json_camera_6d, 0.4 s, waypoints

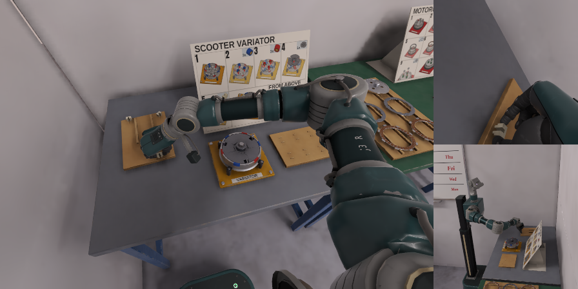R -189 32 635, -14 31 94, -93 30 -23, 7, tips 15 31 125, 15 63 126, 6 44 74, -10 40 66, -21 39 60. Base. Camera 555, 0 -61 -80
{"arm": {"position": [-0.189, 0.032, 0.635], "rotation": [0.349, 0.904, -0.246, -0.927, 0.295, -0.231], "gripper": 0.007, "thumb": [0.015, 0.031, 0.125], "index": [0.015, 0.063, 0.126], "middle": [0.006, 0.044, 0.074], "ring": [-0.010, 0.040, 0.066], "little": [-0.021, 0.039, 0.060]}, "base": [0.000, 0.000, 0.000]}

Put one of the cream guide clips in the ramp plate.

{"arm": {"position": [-0.188, 0.029, 0.633], "rotation": [0.348, 0.905, -0.246, -0.928, 0.294, -0.231], "gripper": 0.000, "thumb": [0.017, 0.049, 0.119], "index": [0.018, 0.046, 0.120], "middle": [0.006, 0.044, 0.070], "ring": [-0.010, 0.040, 0.062], "little": [-0.020, 0.040, 0.056]}, "base": [0.000, 0.000, 0.000]}
